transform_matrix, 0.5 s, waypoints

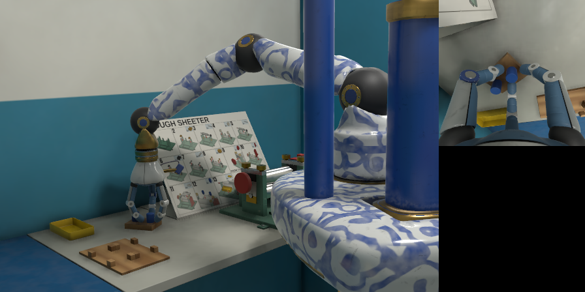R 405 441 33, 0 0 -100, -97 24 0, 32, tips 0 -24 147, 21 12 147, -21 12 147. Base. Camera -885 474 407, 97 -17 -15, -18 -98 -3
matrix: -0.237 -0.972 0.003 0.405 -0.972 0.237 -0.002 0.441 0.001 -0.003 -1.000 0.033; gripper: 0.032; thumb: 0.000 -0.024 0.147; index: 0.021 0.012 0.147; middle: -0.021 0.012 0.147
base: 0.000 0.000 0.000

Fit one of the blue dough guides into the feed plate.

matrix: -0.237 -0.972 0.003 0.404 -0.972 0.237 -0.002 0.441 0.001 -0.003 -1.000 0.033; gripper: 0.003; thumb: 0.000 -0.014 0.147; index: 0.012 0.007 0.147; middle: -0.013 0.007 0.147
